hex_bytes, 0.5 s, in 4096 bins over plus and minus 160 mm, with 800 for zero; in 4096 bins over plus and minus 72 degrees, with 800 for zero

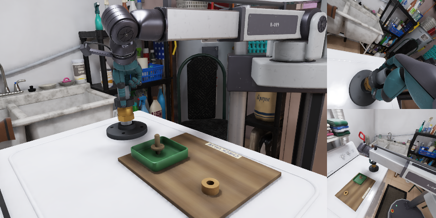R -123 182 687, -1 100 -1, -6 1 100, 52, tips 15 13 122, 24 80 123, 6 80 123, -8 29 64, -17 31 57. Camera 287, -1 30 95, 100 4 0

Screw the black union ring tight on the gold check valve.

80981080F7FB7F87A86517F173E81D8068618017FE87580E804802803800800800
